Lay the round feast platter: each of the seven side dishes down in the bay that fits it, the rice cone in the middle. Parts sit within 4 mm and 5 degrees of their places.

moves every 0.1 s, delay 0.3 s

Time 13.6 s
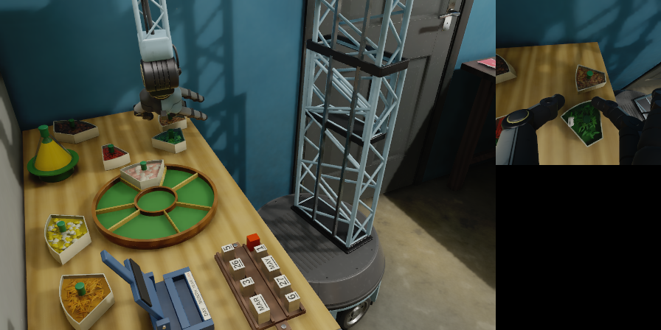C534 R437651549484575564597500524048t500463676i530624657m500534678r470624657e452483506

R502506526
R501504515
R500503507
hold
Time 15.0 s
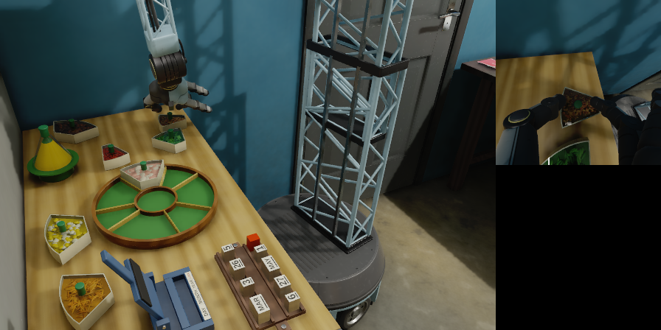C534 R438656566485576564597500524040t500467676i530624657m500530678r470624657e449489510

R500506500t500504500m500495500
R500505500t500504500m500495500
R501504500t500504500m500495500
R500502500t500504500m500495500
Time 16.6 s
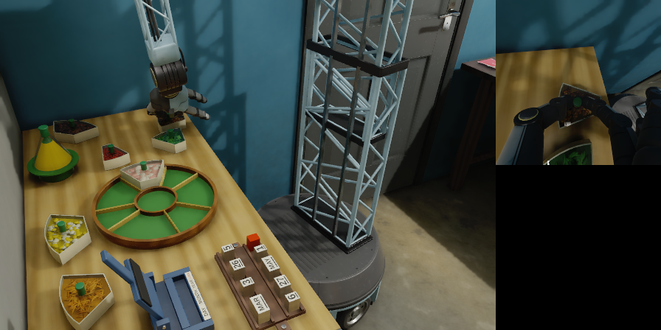C534 R438661566485576564597500524011t500480675i530616664m500514678r470616664e448493510

R484470486500488500500i500492505r500492505
R482470483500481500500i500492505r500492505e519473476
R481474483500476500500i500492505r500492505
R483477484500473500500i500493504r500493504
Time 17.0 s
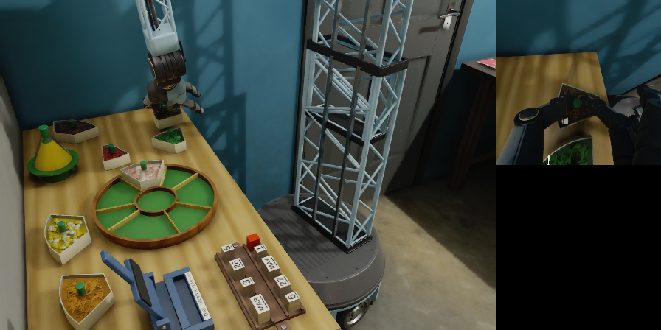C534 R434651563480576562595500532011t500480675i530606670m500514678r470606670e451483508

R485480485500472500500
R485482486500472501500
R485483485500471501500
R486483484500471500500
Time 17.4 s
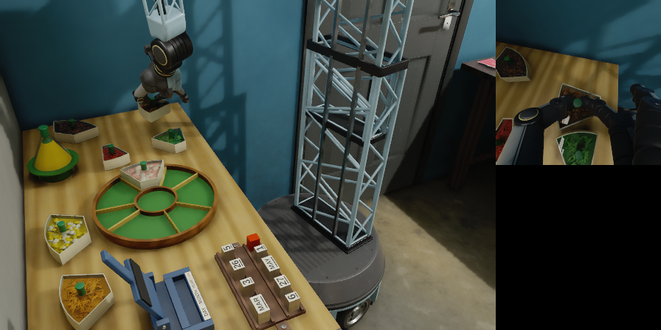C534 R427642557460576551578499563010t500480675i530598675m500514678r470598675e457475500

R486483483500471500500
R486483483499471501500
R487484483499470501500
R487483483499470500500e493487520
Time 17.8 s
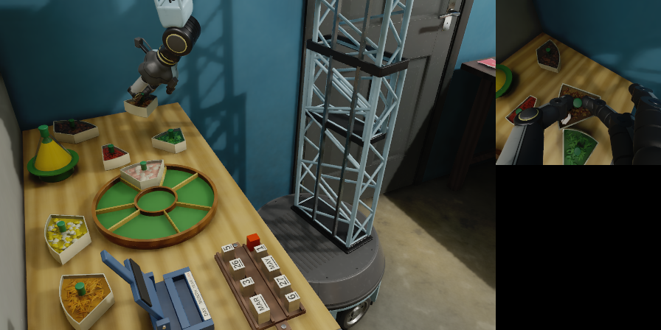C534 R420635550443576531547499588010t500480675i530597676m500514678r470597676e456469504

R487483481500470500500e494486519
R488484480500470500500e493486521
R490484480499471500500e493486523
R491485480499471500500
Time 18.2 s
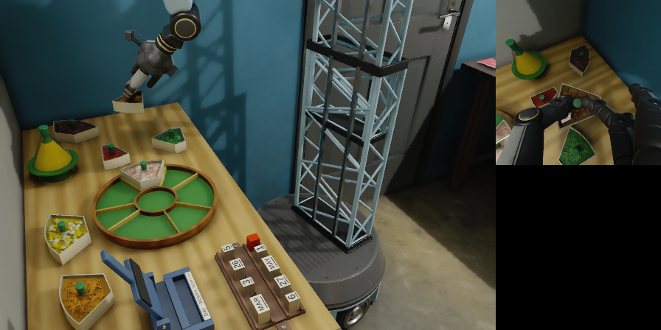C534 R415628542435576506508499600010t500480675i530597676m500514678r470597676e454463511

R492485479499470501500
R493486477499470501500
R495487476499470500500
R497488476500470500500e498488516
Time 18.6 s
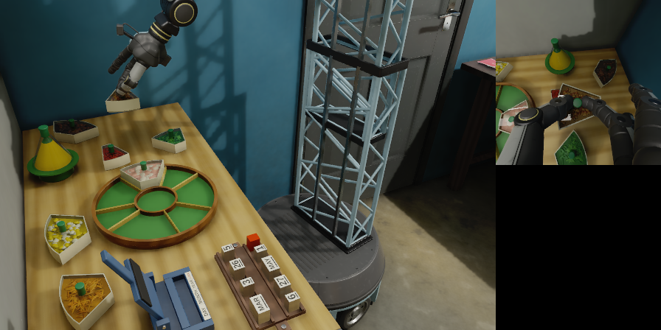C534 R412622533438576479468499595010t500480675i530597676m500514678r470597676e452457519

R500489475500470500500e499490513
R503491474499471500500e498493512
R505493475499471500500e497495511
R507495476499470500500e498498507
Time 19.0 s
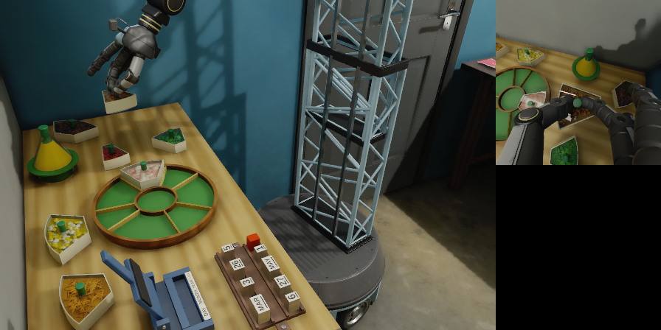C534 R411618522452576457432499573010t500480675i530597676m500514678r470597676e451452525

R510497475500470500500
R512500476500470500500
R514502477500471500500
R516505480499471500500
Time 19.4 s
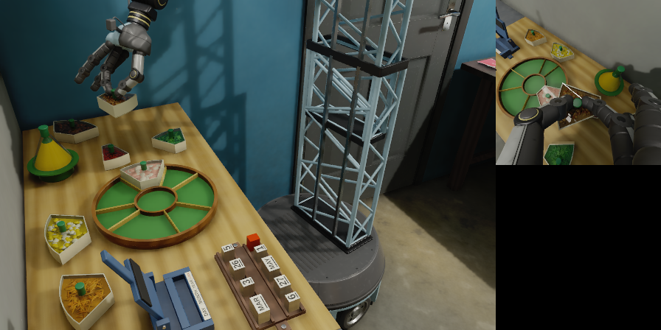C534 R415616512473576441409500541010t500480675i530597676m500514678r470597676e451451527

R517507481499470500500
R518510484500470500500
R519512486500471499500
R520514487500471499500
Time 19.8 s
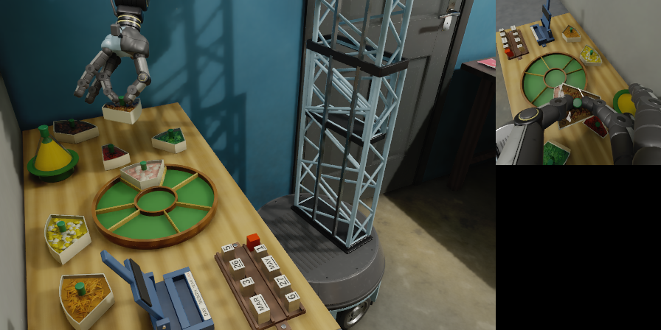C534 R422617503499576435400499501010t500480675i530597676m500514678r470597676e450454525

R520516489500471500500
R520516490500471500500
R520517492500471500500
R520518493500471500500
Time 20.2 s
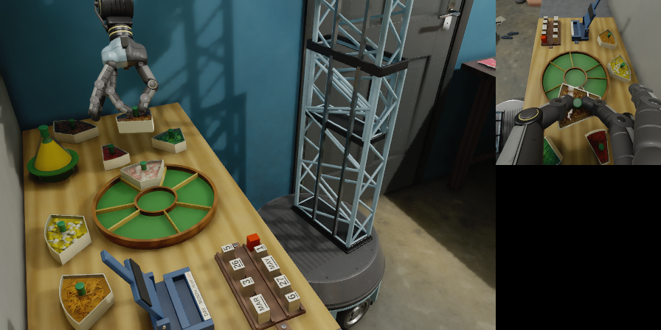C534 R430623498525576440408500461010t500480675i530597676m500514678r470597676e450462518

R520520492500471500500
R521522492500471500500
R522525492500474500500
R522528491500478500500
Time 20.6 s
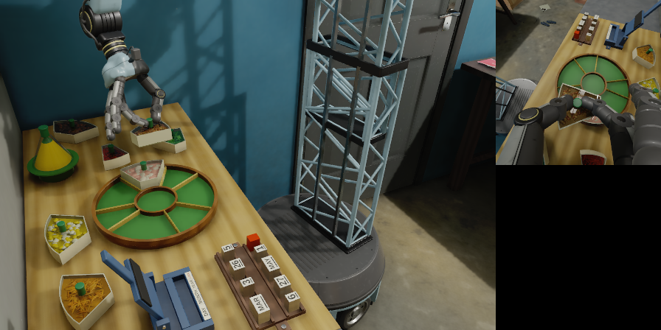C534 R439630495547576455431499428010t500480675i530597676m500514678r470597676e453473508

R520528491501484500500
R515524490501490500500
R509517492
R504509495
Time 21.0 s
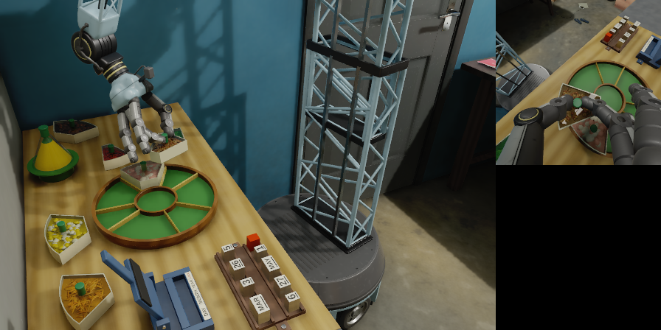C534 R448641491559576472457500410010t500480675i530597676m500514678r470597676e457485498

R501504498
hold
hold
hold
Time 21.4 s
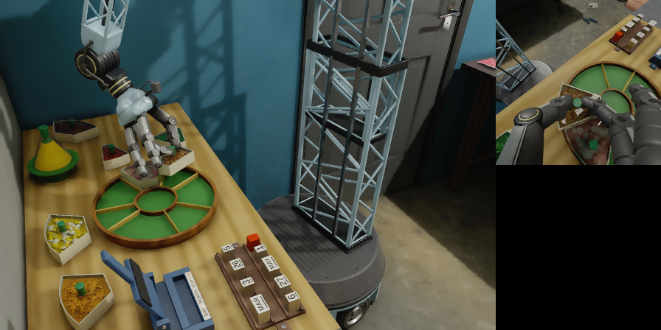C534 R450646489560576474461500408010t500480675i530597676m500514678r470597676e458489496

hold
R501505501499499500500
R502510500498499501500
R502515500
R500516500
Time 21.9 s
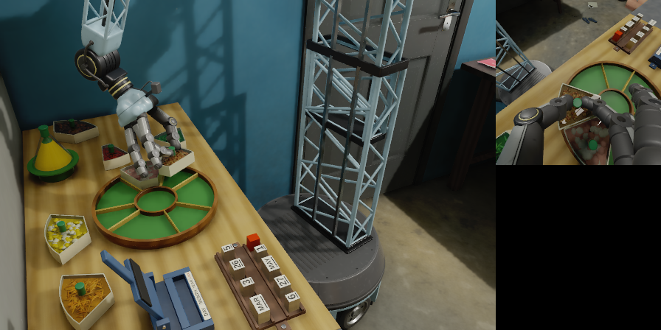C534 R450647489560576474461500408010t500480675i530597676m500514678r470597676e458490496

R500517500
R500515500
R500511500
R500508500
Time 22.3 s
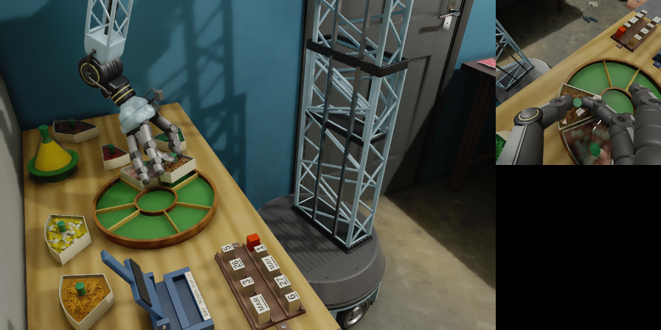C534 R451653489560576474461498408010t500480675i530597676m500514678r470597676e457495496

R500504500
hold
hold
hold
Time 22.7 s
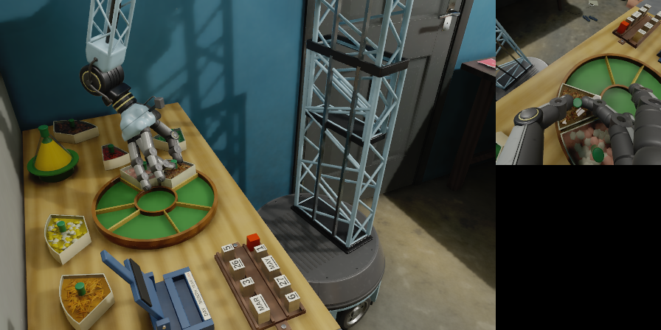C534 R451657489559576474461498408010t500480675i530597676m500514678r470597676e457499497

R500501500t500510496m500483493
Rt500499500m500499500
Rm500501500
R500500500
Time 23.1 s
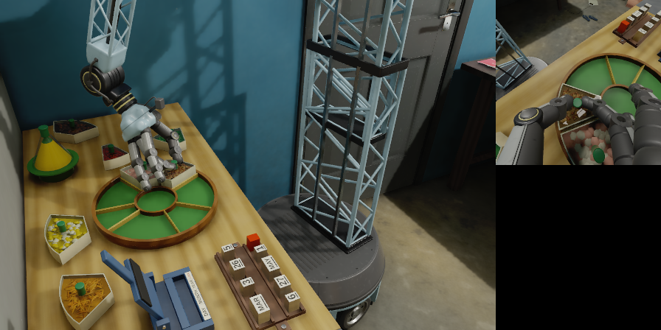C534 R451657489559576473461498408011t500480675i530597676m500514678r470597676e457499497

R500493500t500499500
R500485499m500500499
R500474497499504500500t500495500i500502499m500504500r500502499
R499468493499508499500t500491500i500514492m500511500r500514492e498467506
R496471487500515499500t500489500i500520487m500514500r500520487
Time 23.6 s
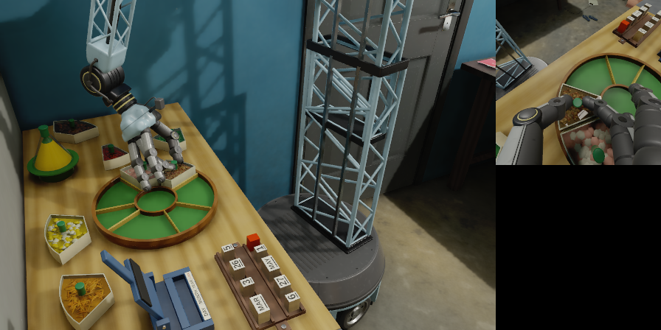C534 R451656489559576473461498408015t500478675i530597676m500516678r470597676e457497496

R493479482500521498500i500520487r500520487
R490490480499526498500t500496500i500514490m500506500r500513490
R486497479499528499500t500499500i500509493r500509493
R484504481499528499500i500505496r500506495
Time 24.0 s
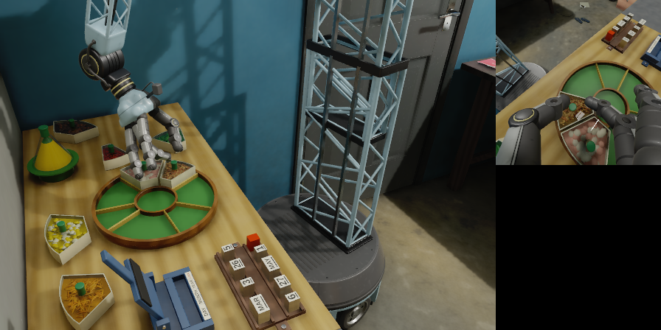C534 R449645485555576465448498415034t500469675i530611667m500526678r470612667e456485499

R483507481498528499500
R483509482498528499500i500502498
R483509483498529499500i500502498
R483509483498529500500
